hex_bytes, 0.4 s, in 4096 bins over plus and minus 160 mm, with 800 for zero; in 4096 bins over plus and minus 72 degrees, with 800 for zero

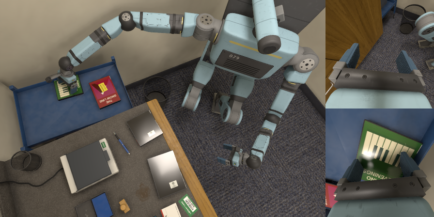R -483 1094 548, -25 92 -31, -78 0 62, 94. L 456 1158 173, -77 53 35, 55 26 79, 94. Camera 1872, 8 93 36, 100 -8 0

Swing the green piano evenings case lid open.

88A7A27217DB7EC80F5CA7FF8007FE800800800000
